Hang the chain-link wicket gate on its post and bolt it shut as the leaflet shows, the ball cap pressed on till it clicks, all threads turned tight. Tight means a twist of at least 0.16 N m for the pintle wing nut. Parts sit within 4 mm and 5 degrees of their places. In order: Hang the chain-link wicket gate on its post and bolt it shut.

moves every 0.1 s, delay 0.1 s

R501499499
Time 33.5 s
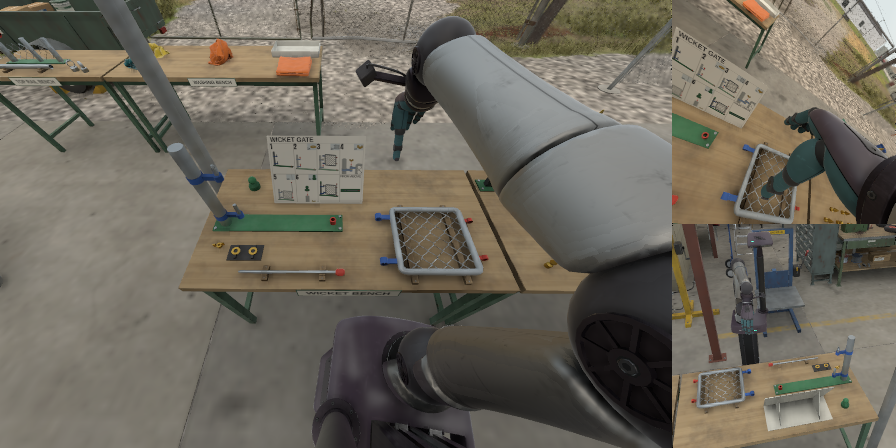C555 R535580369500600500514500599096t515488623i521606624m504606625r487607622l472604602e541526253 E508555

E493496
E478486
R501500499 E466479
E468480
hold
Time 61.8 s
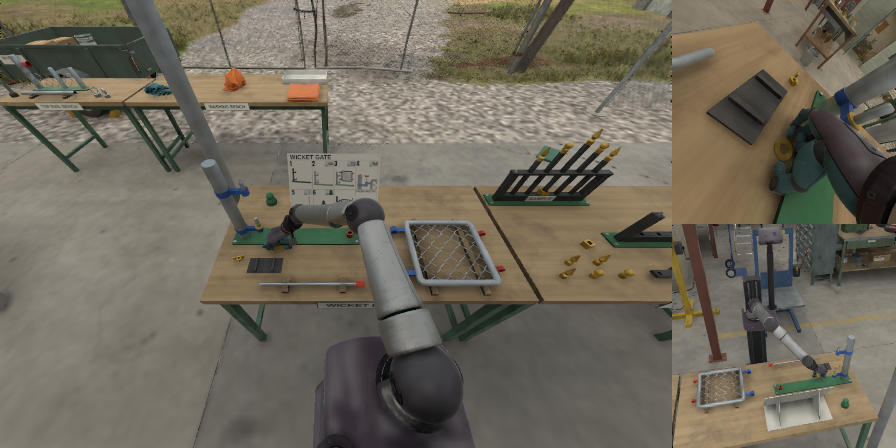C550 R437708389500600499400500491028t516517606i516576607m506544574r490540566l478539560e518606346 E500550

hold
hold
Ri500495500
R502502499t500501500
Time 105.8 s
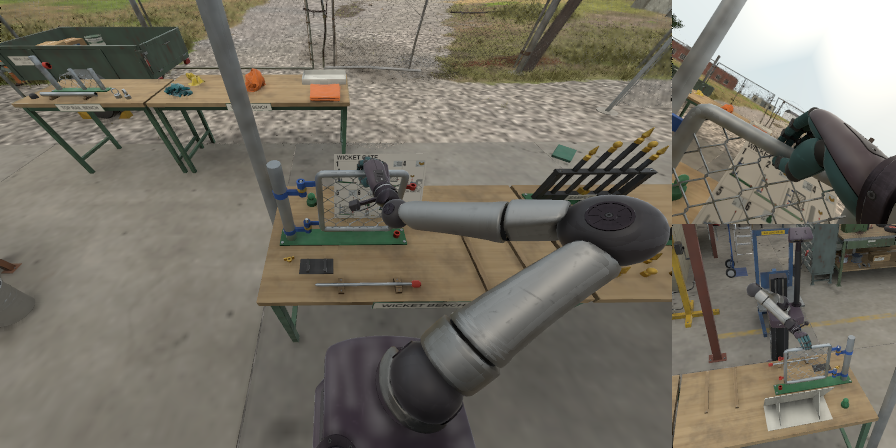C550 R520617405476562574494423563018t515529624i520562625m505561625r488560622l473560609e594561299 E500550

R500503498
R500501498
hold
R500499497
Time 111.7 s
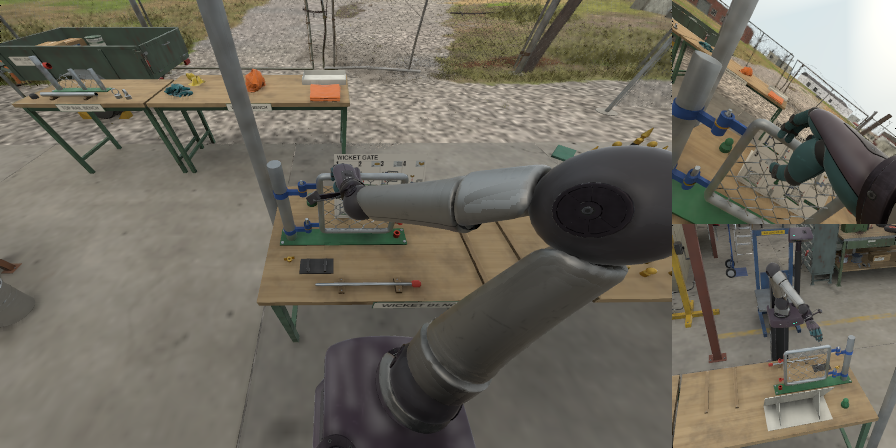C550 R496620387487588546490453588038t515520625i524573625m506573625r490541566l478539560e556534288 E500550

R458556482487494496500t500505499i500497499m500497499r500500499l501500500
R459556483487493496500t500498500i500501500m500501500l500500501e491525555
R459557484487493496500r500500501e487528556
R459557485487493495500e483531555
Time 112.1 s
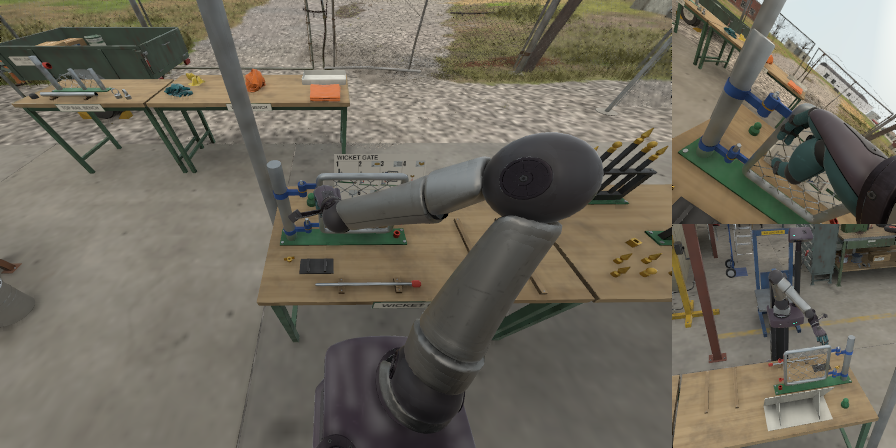C550 R483639381489594532482467592033t515523624i524571625m507571625r490540566l479539560e554541305 E500550

R459558486487493495500e478534553
R460559487487493494500e474537551
R461559489487493494500
R462560490488493494500
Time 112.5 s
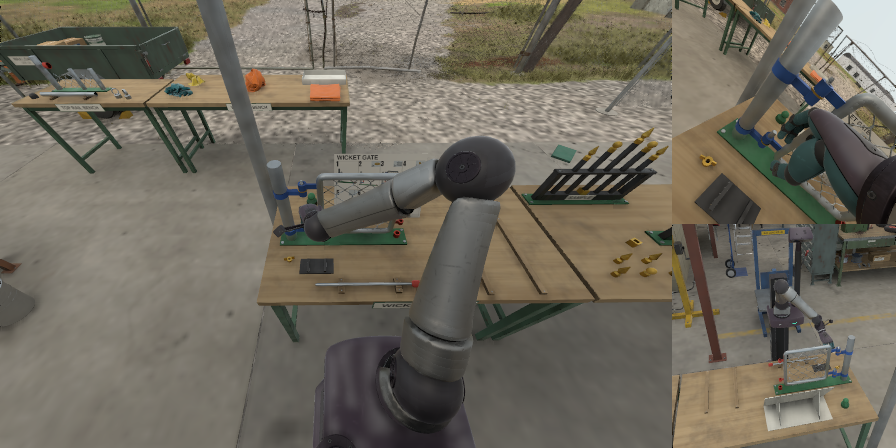C550 R471655377492598519474480594035t515522624i524572625m507572625r490541566l478539560e549549318 E500550

R462561492488494494500
R463562494490494495500e464548539
R465562496491495495500e465550535
R470558499493496497500
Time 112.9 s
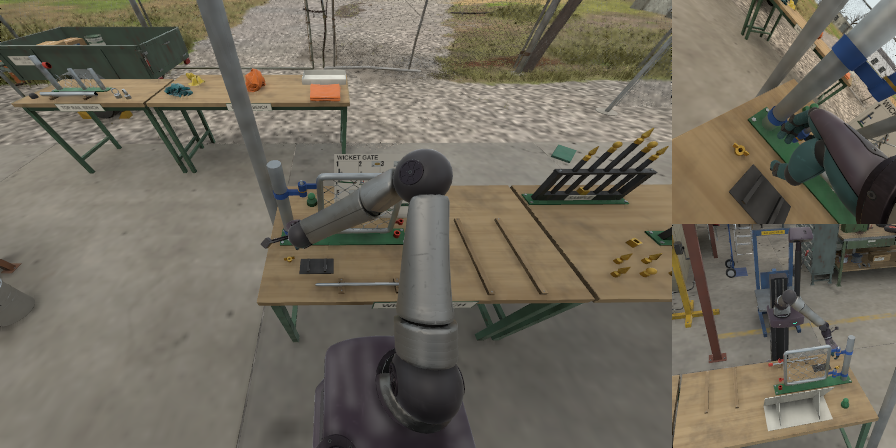C550 R458677374498600504466495594035t515522624i524572625m507572625r490541566l478539560e535567334 E500550

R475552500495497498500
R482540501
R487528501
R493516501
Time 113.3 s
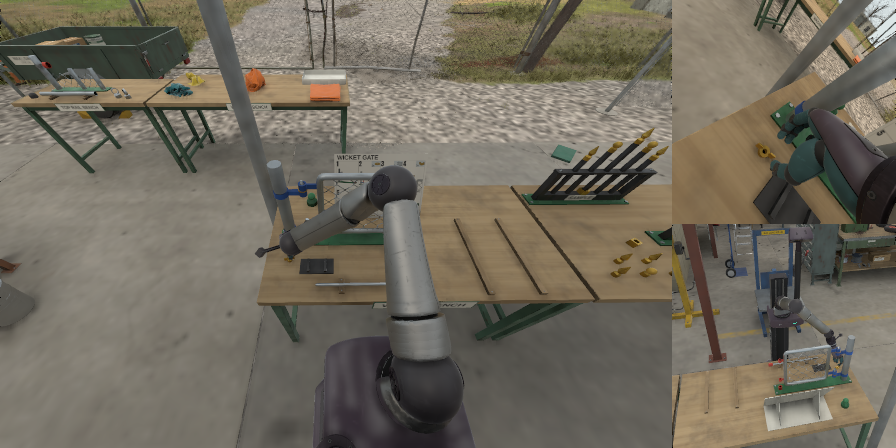C550 R451692375500600500464500593035t515522624i524572625m507572625r490541566l478539560e527579340 E500550

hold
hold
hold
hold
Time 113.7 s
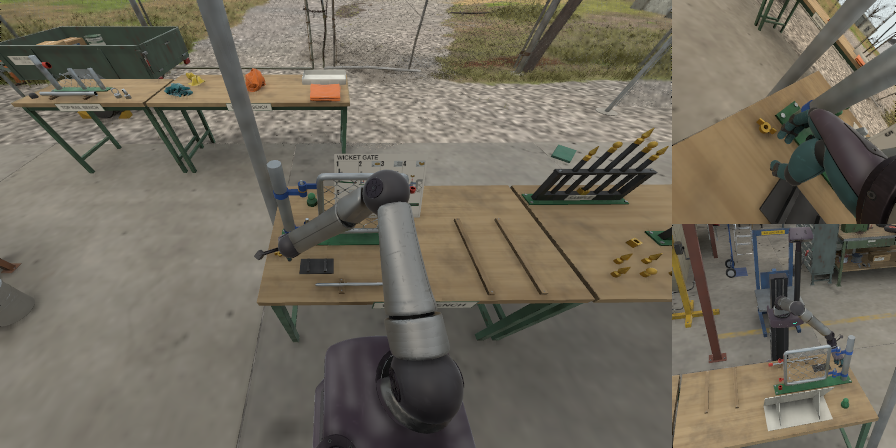C550 R450694375500600500464500593035t515522624i524572625m507572625r490541566l478539560e526581341 E500550

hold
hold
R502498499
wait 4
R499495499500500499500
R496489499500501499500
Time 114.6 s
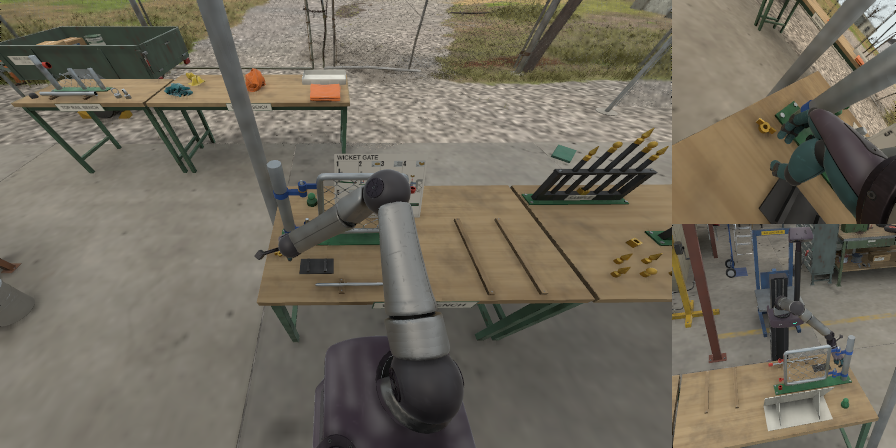C550 R450694375500600500464500593035t515522624i524572625m507572625r490541566l478539560e526580341 E500550

R490480500501503498500
R483476501501506498500
R477480505501508497500
R475489510501509496500
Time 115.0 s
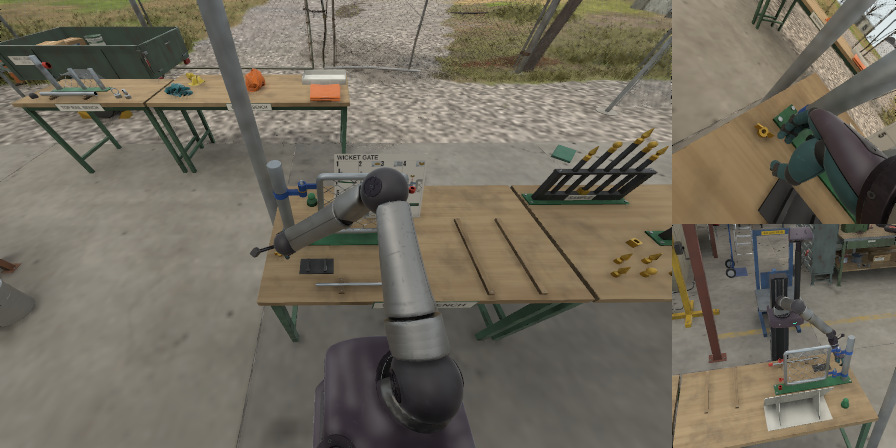C550 R447688375502600501467500594035t515522624i524572625m507572625r490541566l478539560e522577339 E500550

R477505514501508496500
R482517516501507497500
R489521514501506498500
R494518510501504499500e487522505
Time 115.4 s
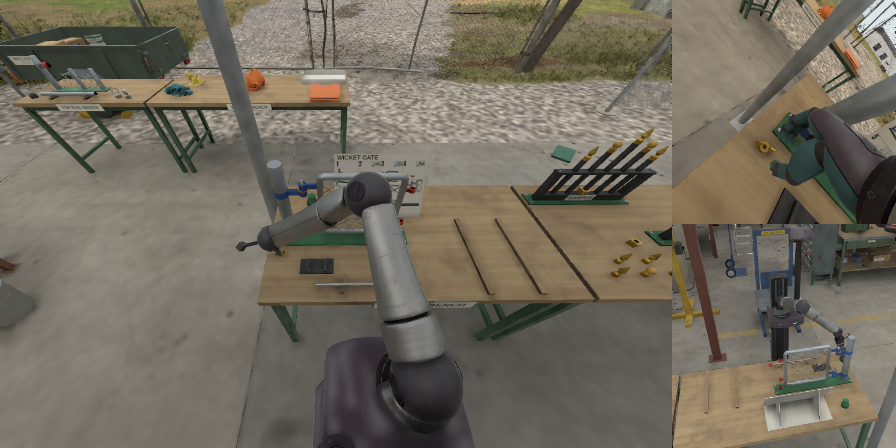C550 R440689379506600501475501597035t515522624i524572625m507572625r490541566l478539560e515581339 E500550

R498511506
hold
hold
hold
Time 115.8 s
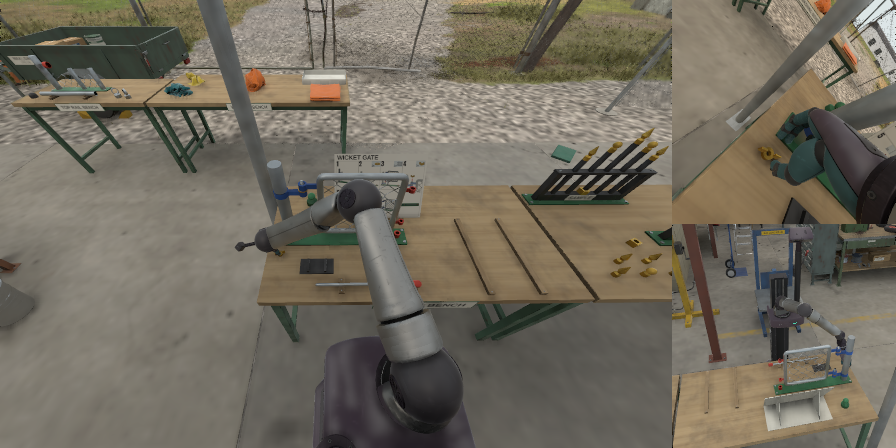C550 R439694382507600501478500598035t515522624i524572625m507572625r490541566l478539560e512586340 E500550

hold
R501502499
R501504499
R501508499
R501512498
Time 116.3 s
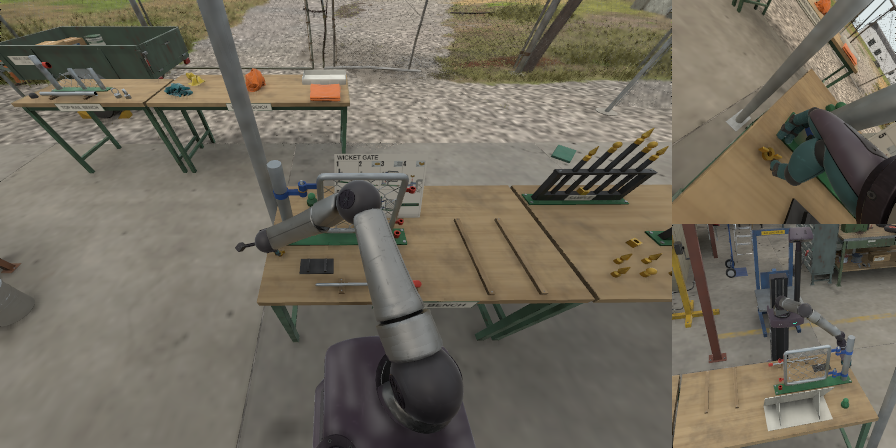C550 R439695382507600501478500598035t515522624i524572625m507572625r490541566l478539560e512587340 E500550

R501516498
R501518499
R501517500
R501515499
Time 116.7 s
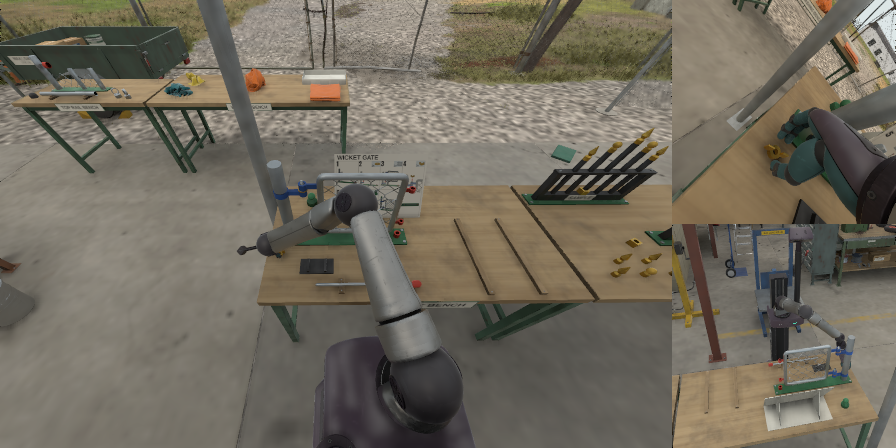C550 R439701382507600501478500598035t515522624i524572625m507572625r490541566l478539560e510591341 E500550

R501510499
R501507499
hold
hold
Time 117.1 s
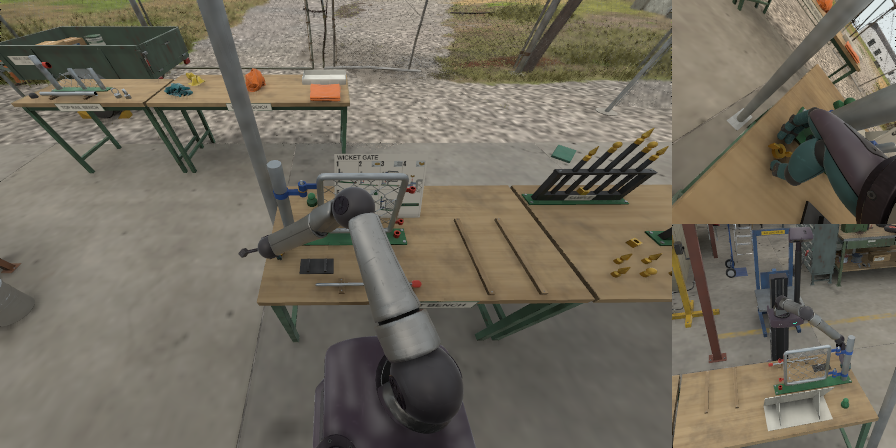C550 R439703382506600502478500598035t515522624i523571625m507572625r490541566l478539560e509593341 E500550

R501503499500500500500
Ri500502501
hold
Rt500500501i501503501
Rt500505500i501496500m500496500
R502503498
Rt500506500i500495500m500496501
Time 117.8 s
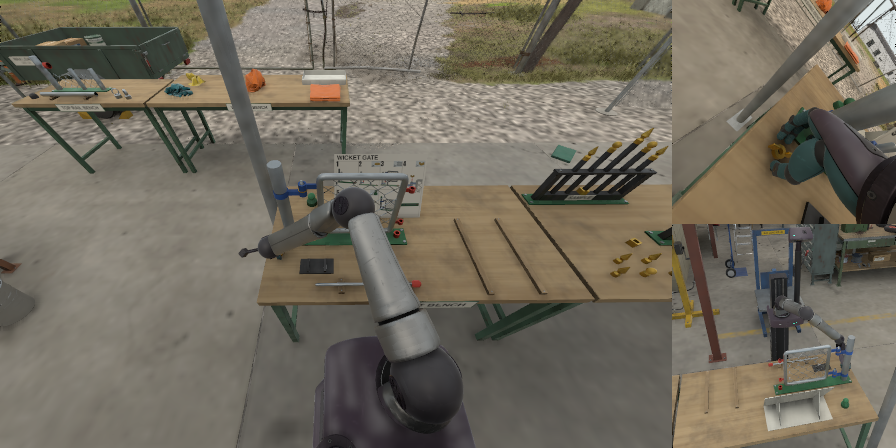C550 R438703383506600502478499598031t515523624i524569625m507569625r490541566l478539560e509593341 E500550

Rt500505500i500495500m500496501
Rt500505500i500494500m500495500
Rt500505500i500493500m500494500
Rt500505500i499493500m500494500
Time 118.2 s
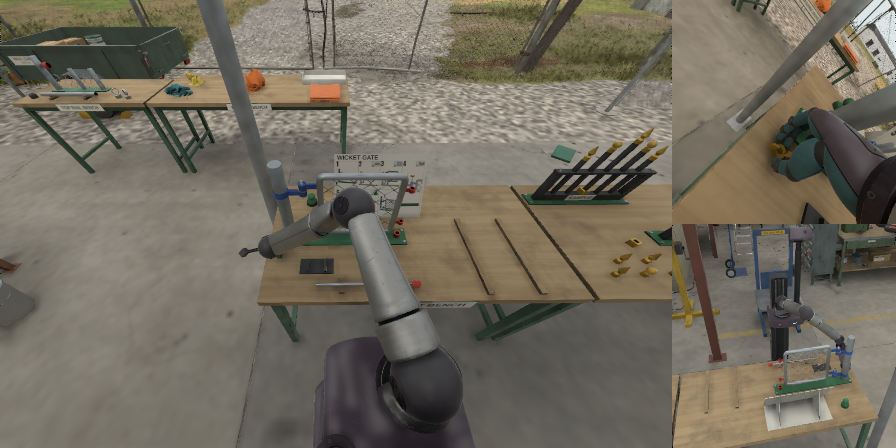C550 R438703383506600503478499598022t515529625i524568626m506563625r490541566l478539560e509593341 E500550

Rt500505500i499491499m500495500
Rt500499500i499490499m500499500
Ri500490499m500500499
Rt500503499i500497499m500497499
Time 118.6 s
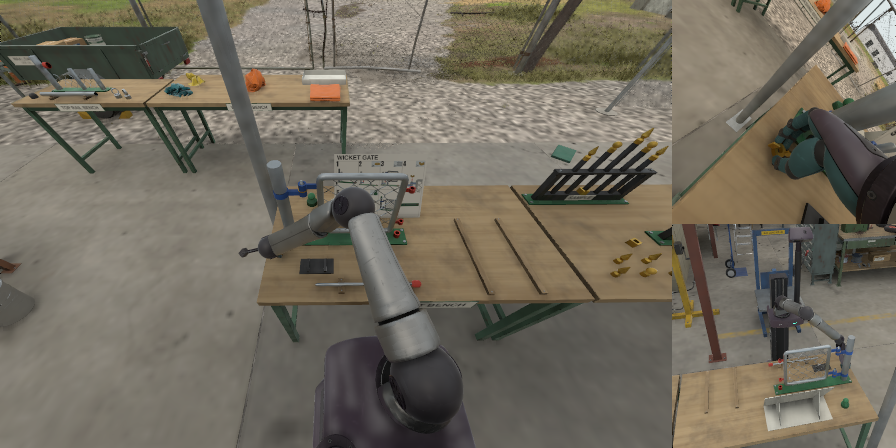C550 R438703383506600503478499598018t515528625i524561627m507562626r490541566l478539560e509593341 E500550

Rt501510498i499497498m500495498r500500499l501500499
Rt501515497i499495498m499493498r500500497l501500497
Rt501516496i498493498m499493497
R502500496t501514496m499492497r500500497l501500497
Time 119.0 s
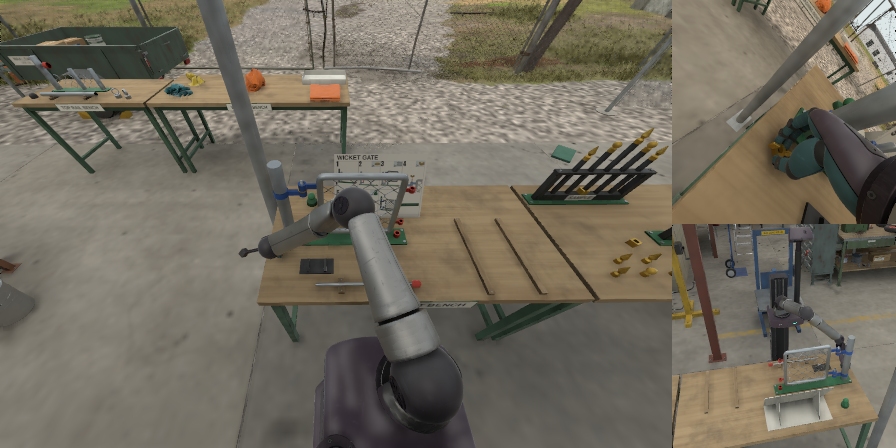C550 R438703383506600502478499598015t515531625i524561626m506561626r490540564l479539557e509593341 E500550

R504495495i499492498r500500497l501500497
R507484492
R510469489r500500497l500500498
R513453487500501500500
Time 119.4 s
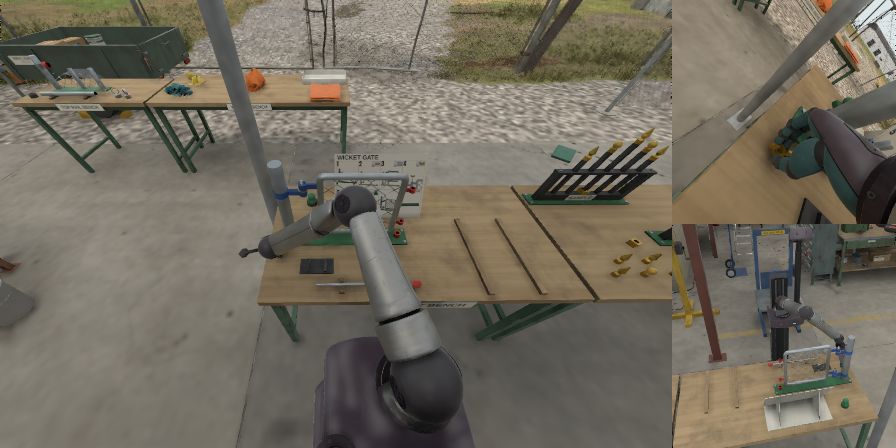C550 R440699381506600502478500598015t515531625i524560626m506561626r490540560l479539554e511589340 E500550

R517441486t501510497i499496498m500494497r500501497l500500498e524456489
R519434486500502500500l500501498e528451485
R521431488500502500500t501512497m500493497r500501498e530451482
R522430490500503500500t501513496i498495498l500501499e530452479
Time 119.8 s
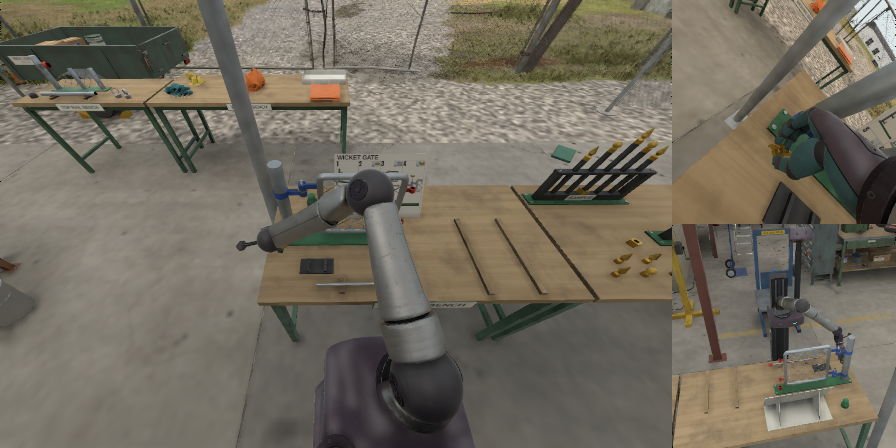C550 R445680377506600502480499598015t515530625i524560625m506561625r490541558l479540552e519574336 E500550

R523429494500503500500t501514496i498494498m500492497r499501499l500501499
R524429498500503499500
R525430501499503499500r500501499l500501499
R525430505499503499500r500501499
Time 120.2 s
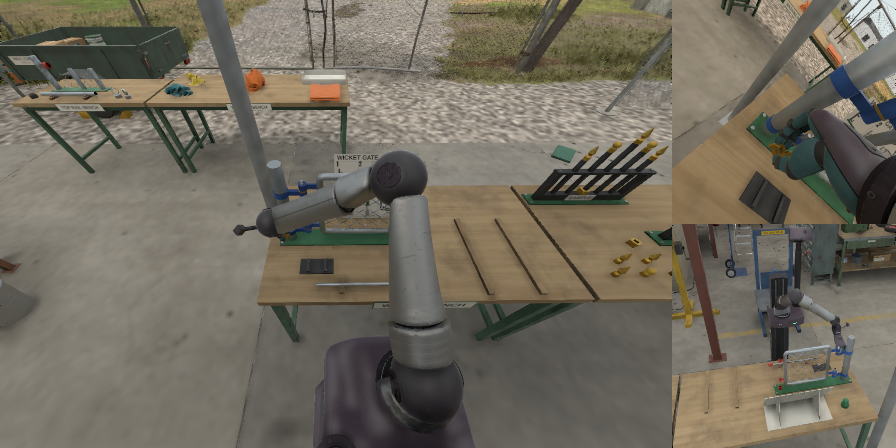C550 R452658376507600502483499599015t515531624i523560625m506561626r490542557l478541551e529559328 E500550

R526431508499503500500
R526431513500503500500t501510497i500496499m500494497
R526433517500503500500
R526435522500503500500
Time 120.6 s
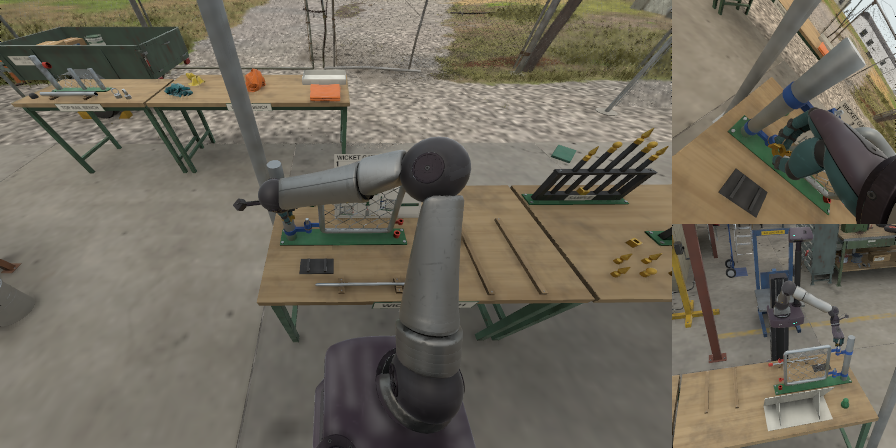C550 R460637380507600501486500599015t515530624i524560625m507561625r490543556l478542551e538550320 E500550

R526438528500503500500m499494498
R525446534500503500500
R521457541500503500500
R515473544
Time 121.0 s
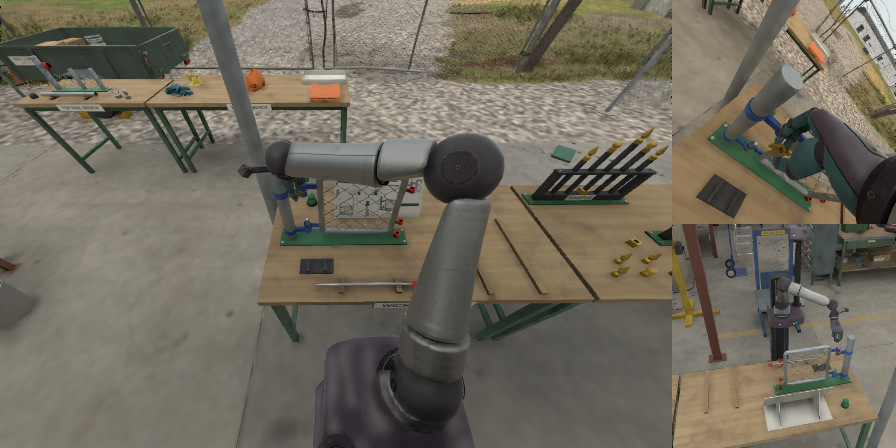C550 R468619390507600501490500599015t515530624i524560625m506561626r490543556l478542551e544547317 E500550

R509489544500502500500
R503502537
R500509526
R498510515
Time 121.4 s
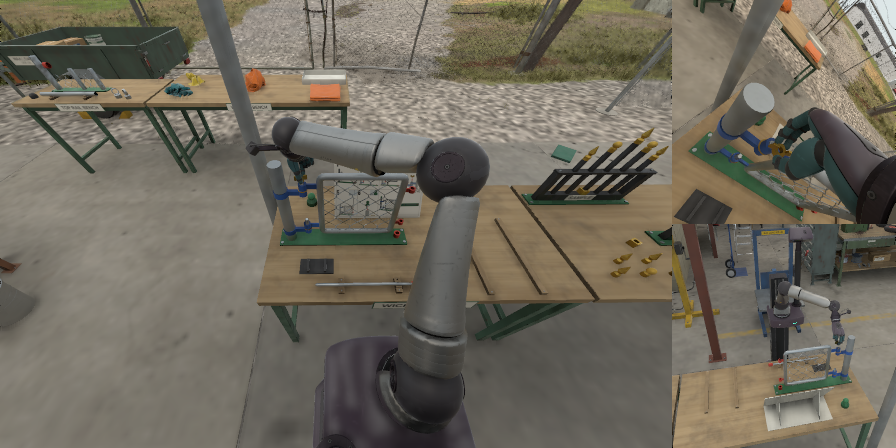C550 R469617402507600500491500600015t515530624i524560625m506561626r490543556l478542551e542553322 E500550

hold
R500503502
hold
hold
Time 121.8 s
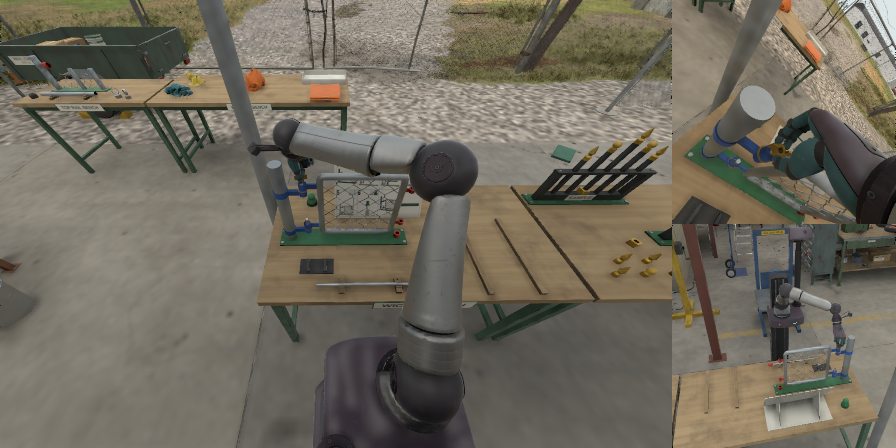C550 R469619404507600501491500600015t515530624i524560625m506561626r490543556l478542551e541554324 E500550

hold
R501500499501500499500
R500500500501500498500
R500502500
R500503500500500498500
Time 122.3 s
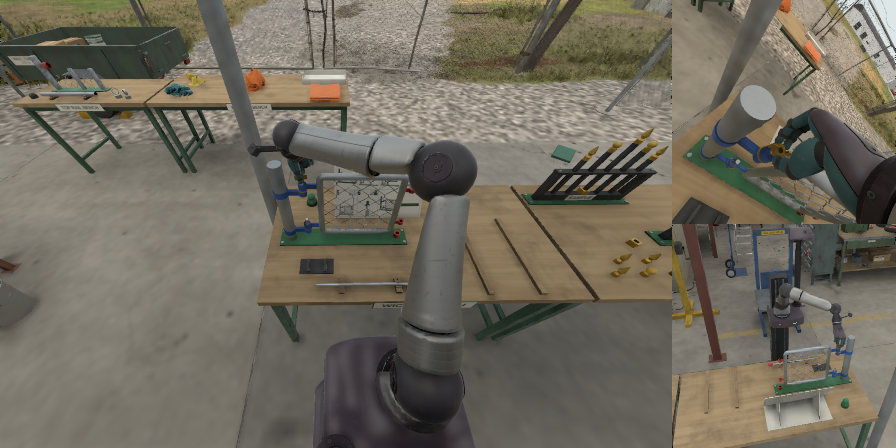C550 R469620405508600501491499600015t515530624i524560625m506561626r490543556l478542551e540555324 E500550

R501505499
R502504499
R501503499500501500500
R501501499500503500500
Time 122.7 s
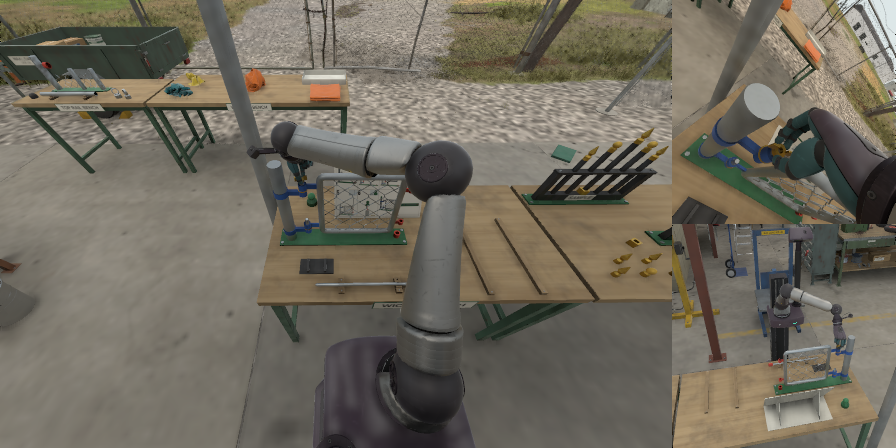C550 R469621405510600501491500600015t515530624i524560625m506561626r490543556l478542551e540555325 E500550

R501500499500510500500
R501500499500517500500
R501500499500524500500
R501500499500529500500t501511497i499496499m500493497
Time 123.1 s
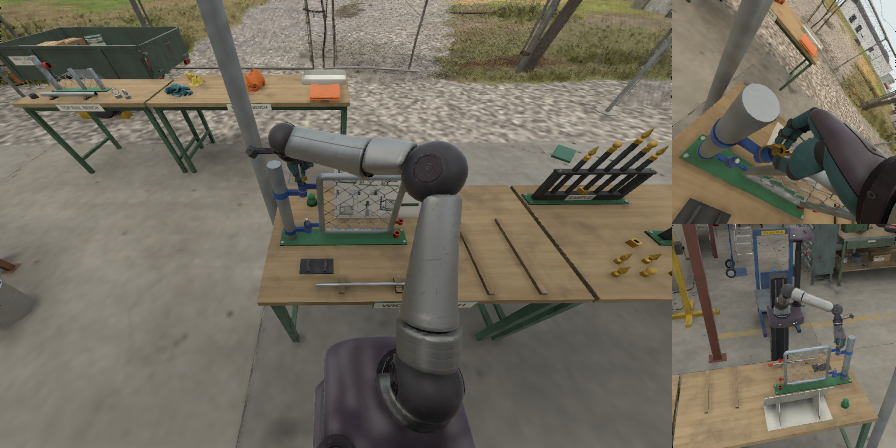C550 R469621405510600500503500600015t514530624i524560625m506561626r490543556l478542551e536555325 E500550

R501500499500532500500t502512497m500492497
R501500499500533500500t502513497i498495499m500491496
R501500499500532500500t503514496
R501500499500531500500
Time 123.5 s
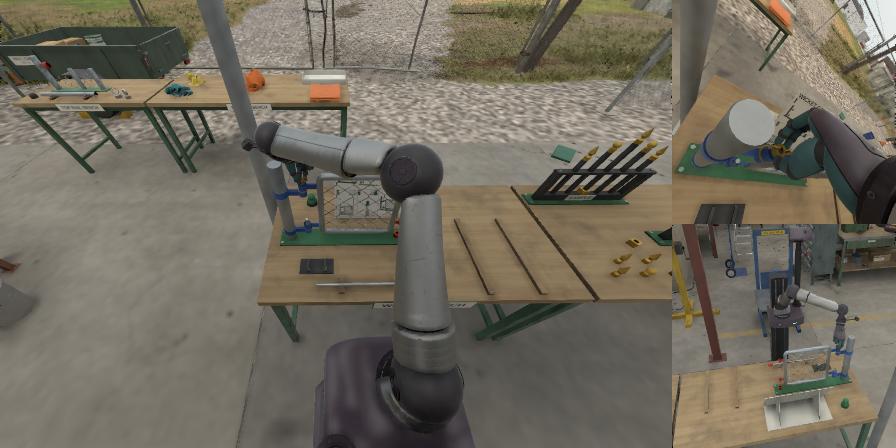C550 R469621405509600497536500593015t513531624i524559625m506561626r490543556l478542551e526558327 E500550

R501500499500527500500
R501500498500522500500
R501500498500514500500
hold
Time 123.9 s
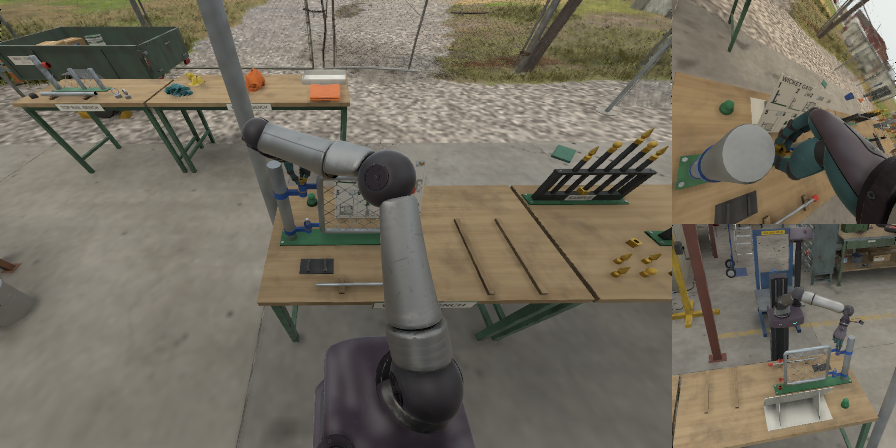C550 R469621405507600494561500579015t514531624i523560626m506561626r490543556l478542551e519562329 E500550

hold
hold
hold
Rt501507498i500497499m500495498
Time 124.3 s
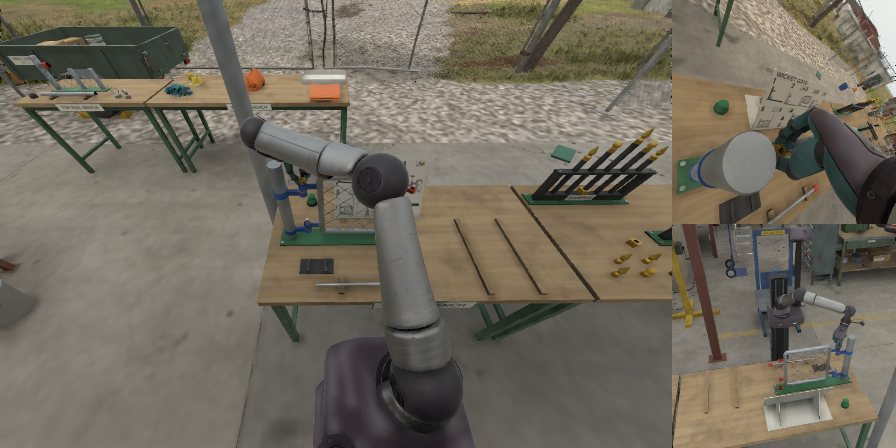C550 R469621405507600494564500577016t514530624i524560626m506562626r490543556l478542551e518563329 E500550

Rt500499500i500499500m500499500
Rt500498500i500502500m500502500
Rt500496500i499504500m500504500
Rt501490500i500512499m500510499r500499502l500499501
Rt501489500i500517499m500515499r500497503l501497503
Ri500511500m500510500r500498506l501498505
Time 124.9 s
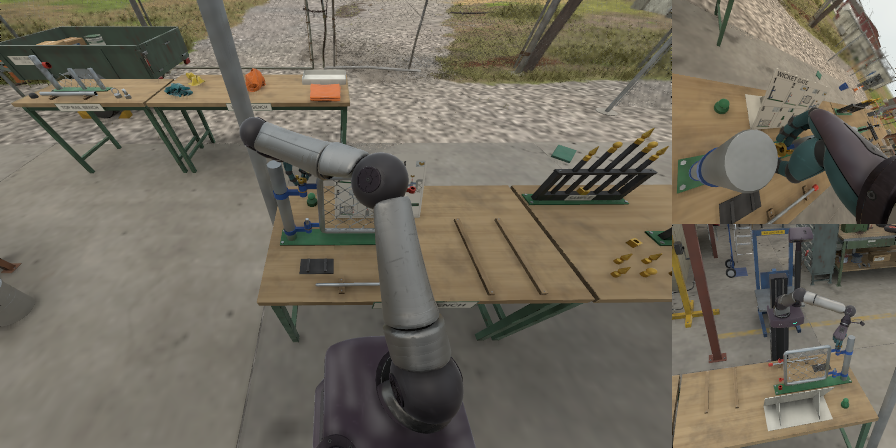C550 R469622405507600494564500577036t515521624i524572625m506572625r490541558l478540552e518563329 E500550

Rt500497500i500504500m500504500r500499504
Ri500499500m500499500r500500503l500500502
Rr500500502l500500502
R501497502501498500500i500499500r500500502
R499493507501493501500r500500502
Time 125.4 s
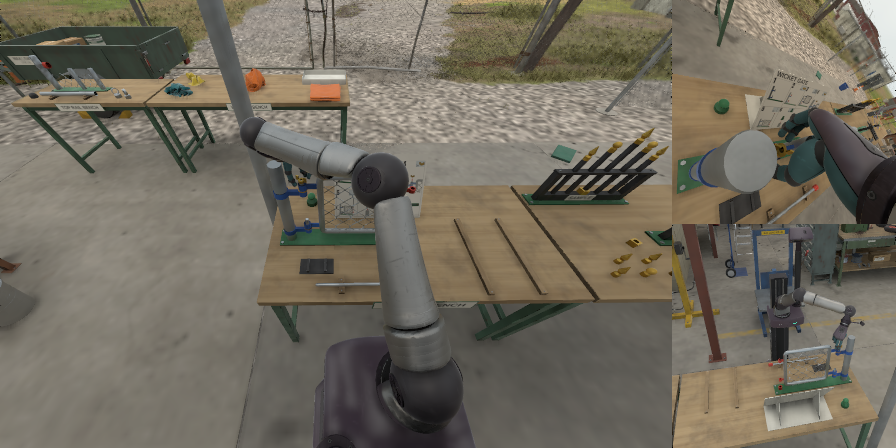C550 R469622405507600494564500577043t515518624i524576625m506576625r490540563l478539557e518563329 E500550

R498492513502488502500r500500502l501500502
R498493516502485503500r500500502
R499497517502484503500r500500502l500500502
R500498517501484503500l500500501
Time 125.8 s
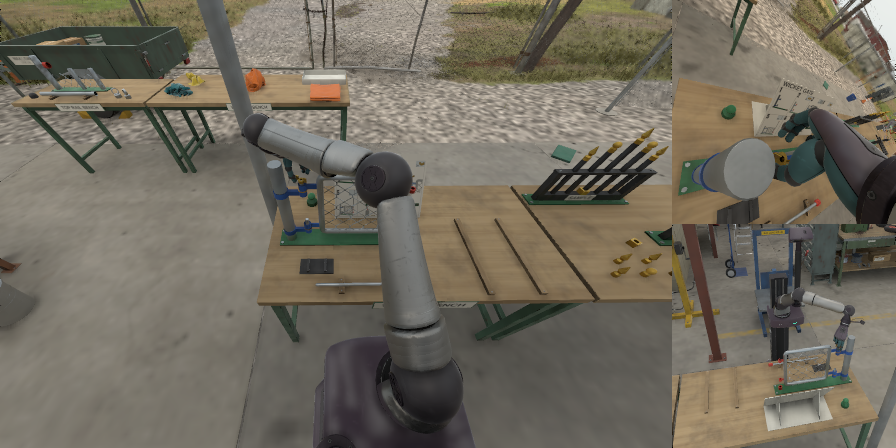C550 R468620410506600497552500585042t515518624i524575625m506576625r490540566l479539559e521562329 E500550

R502499515501484503500
R504499514501484503500
R508499512502484503500t501503500
R510499509502484503500t502504500
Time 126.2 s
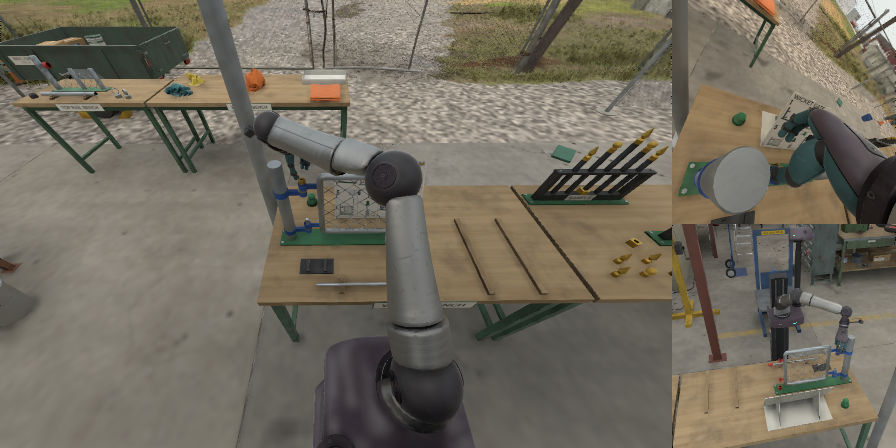C550 R468620415503600498537500593046t514515625i524575625m506576625r490540566l479539559e526562330 E500550

R512499506502485503500t501505500
R514499502501485503500t500506499
R515499497501487502500t498506499
R515499493t497505499
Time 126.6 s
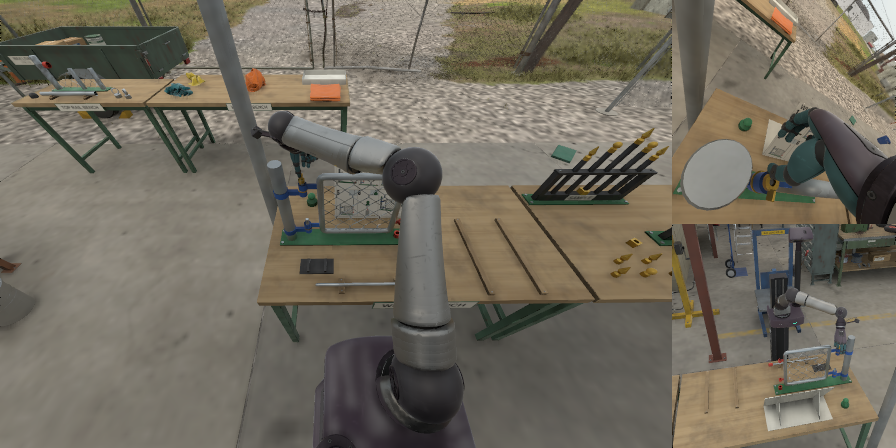C550 R471620416500600500521500598042t518518624i524575625m506576625r490540566l479539559e534560329 E500550

R513499490
R511500487t495501500
R508500485t494499500
R504501483t494497500
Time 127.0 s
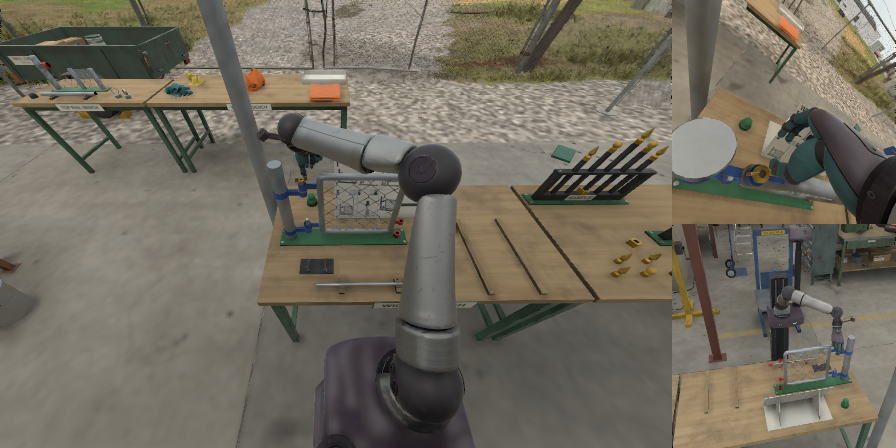C550 R474620413500600501517499598036t516524624i524575625m506576625r490540566l479539559e539557327 E500550

R500500483t495495500
R495500483t497493501
R491500486t499493501
R489500489t500492501
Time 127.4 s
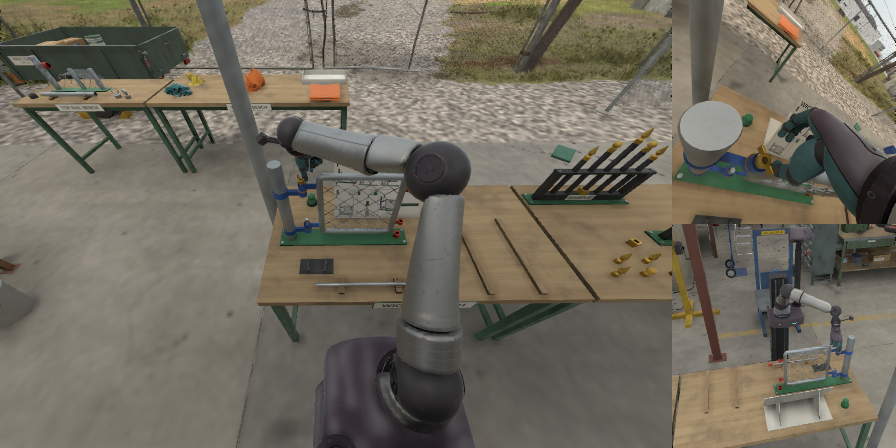C550 R473620409500600500517500598039t511522624i524575625m506576625r490540566l479539559e539555325 E500550

R487499492t502493501
R486499496t503494501
R486499500t504496500
R487499504t504498500
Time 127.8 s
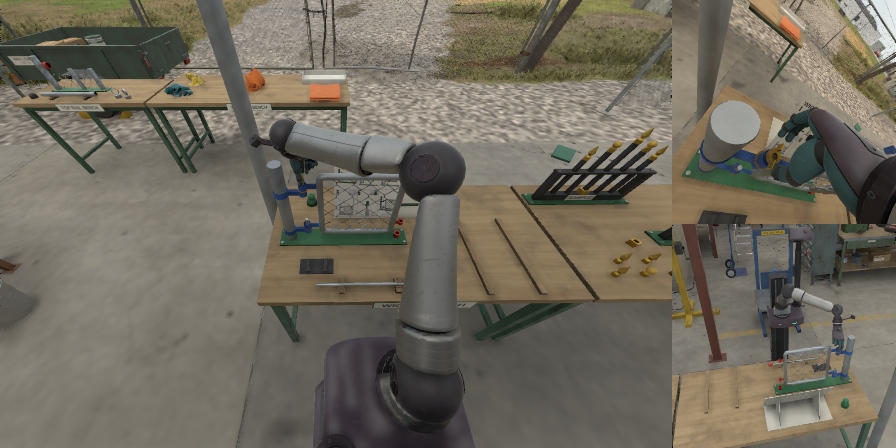C550 R469620407500600500517500598045t511515625i524575625m506576625r490540566l479539559e536556325 E500550

R489499508t505500500
R492500511t505501500
R495500513t505502500
R499499514500500500500t504503500
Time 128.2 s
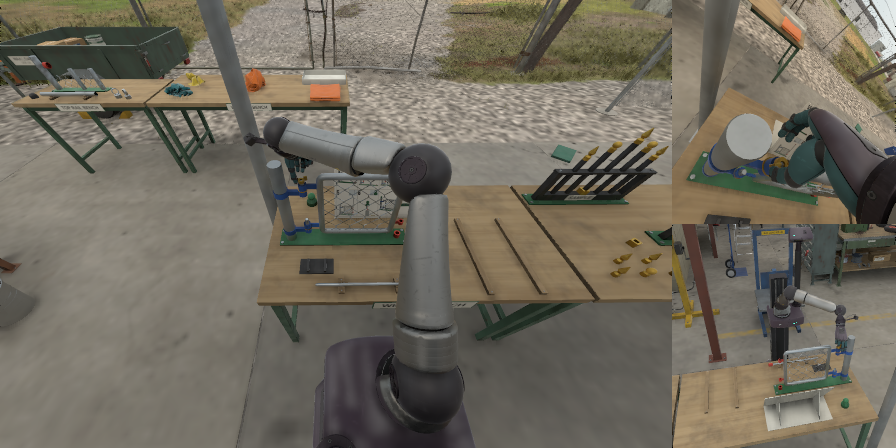C550 R465620411500600500517500598047t515513624i524575625m506576625r490540566l479539559e533558328 E500550

R503499514t503505500
R507499513t503506500
R511499511t502507500
R514499509t501507500
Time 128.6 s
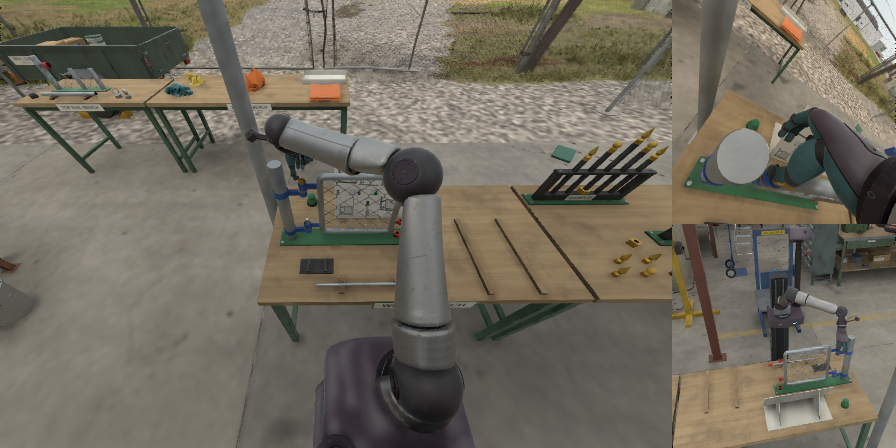C550 R466620415500600500517500599045t518515625i524575625m506576625r490540566l479539559e533561330 E500550

R515499506t499507499
R516499502t498506499
R516499497t497505499
R516499493t496503499
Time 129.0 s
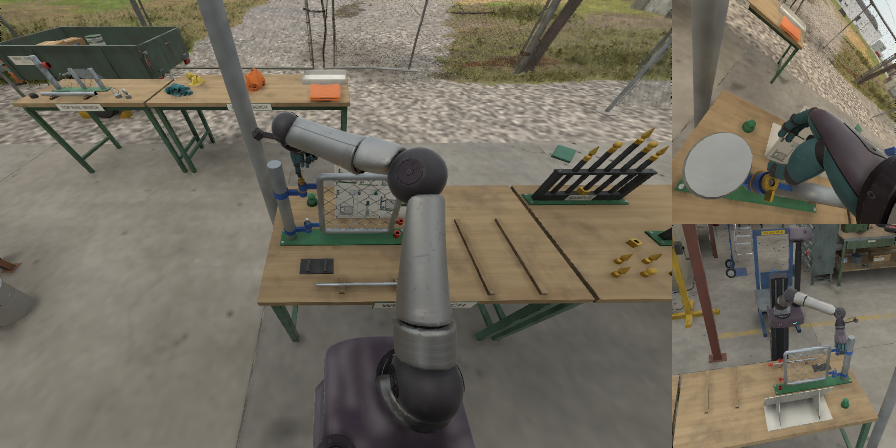C550 R471620416500600500517500598040t519520624i524575625m506576625r490540566l479539559e535560329 E500550

R514499490t495502500
R512499487t494500500
R508500485t494498500
R504500483t495496500
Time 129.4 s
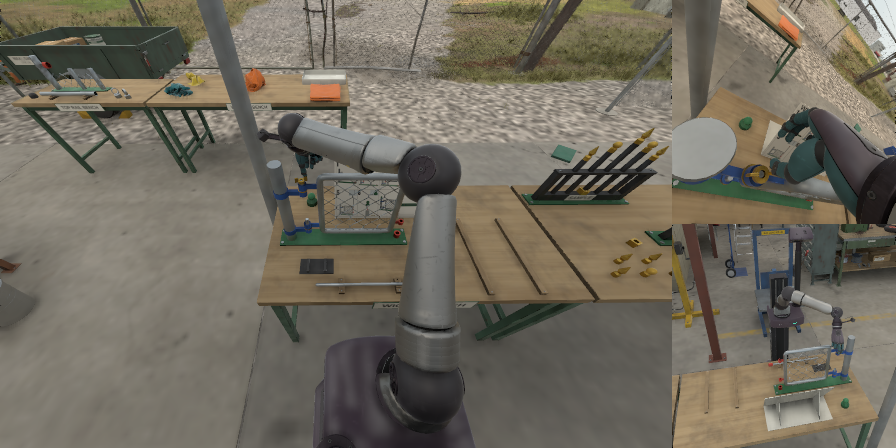C550 R474620413500600500517500598036t516524624i524575625m506576625r490540566l479539559e539557327 E500550

R499500483t496495500
R495500484t497493501
R492500486t498493501
R489500488t500492501
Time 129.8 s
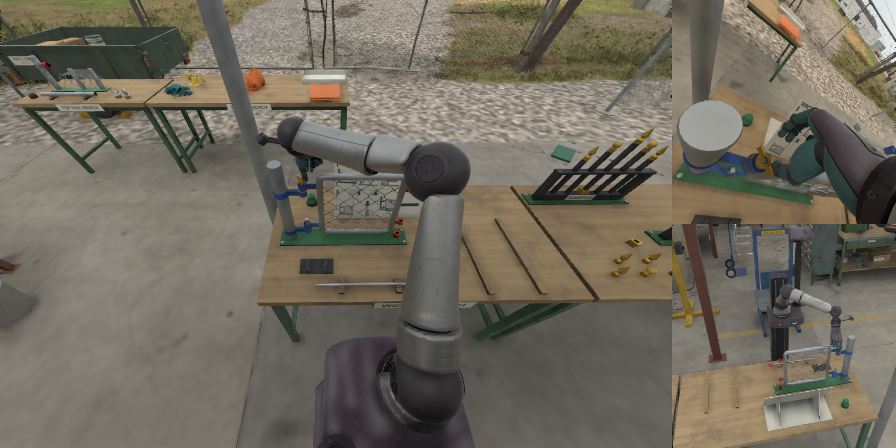C550 R473620409500600500517500598039t511521624i524575625m506576625r490540566l479539559e539555325 E500550

R487499491
R486499495t503494500
R486499500
R487499504t505498500
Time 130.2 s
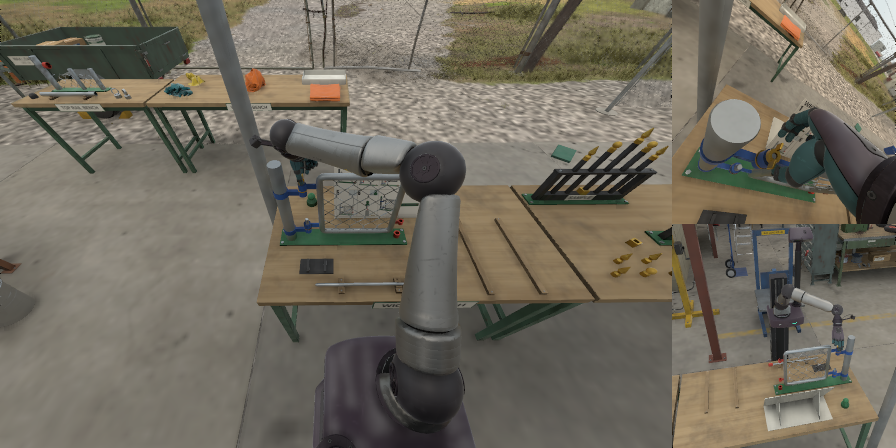C550 R469620407500600500517500599045t511515624i524575625m506576625r490540566l479539559e537556326 E500550

R489499506
R492499506t505501501
R496499505t505502501
Rt505504500
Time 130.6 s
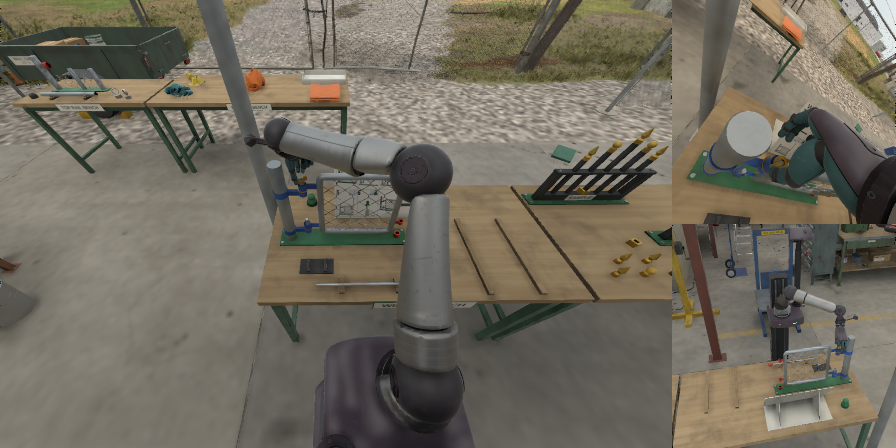C550 R466621409500600500517500599047t514514625i524575625m506576625r490540566l479539559e534558327 E500550

Rt504505500
Rt503505500
Rt502505500
hold
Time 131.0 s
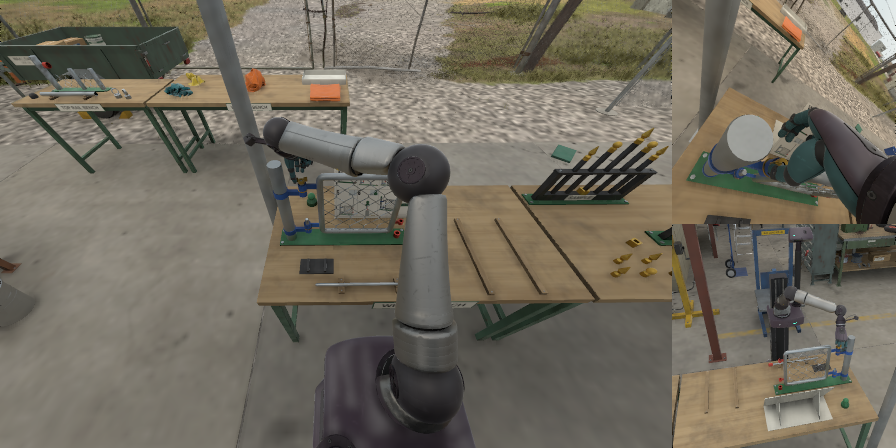C550 R466621410500600500517500599044t517516625i524575625m506576625r490540566l479539559e534558328 E500550

R501499499t501504499
Rt501504499
Rt500504499
hold
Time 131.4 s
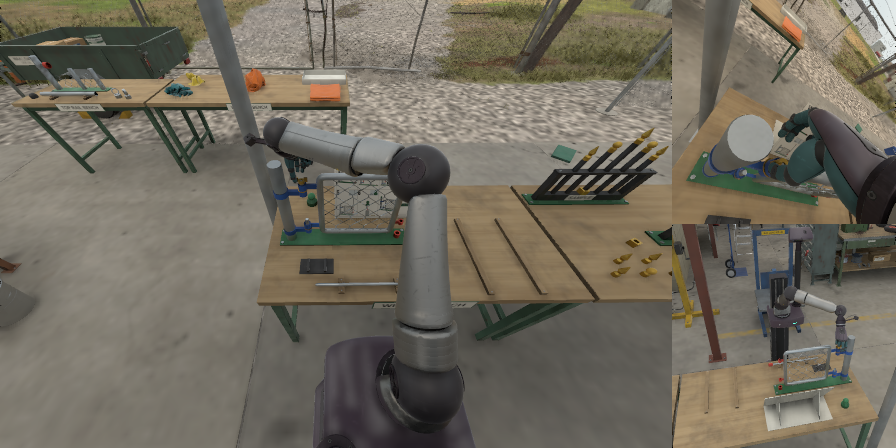C550 R466621410500600500517500599043t516518624i524575625m506576625r490540566l479539559e534558328 E500550

R500499501
R500499503t500504500
R500499506
R501499509t500504500
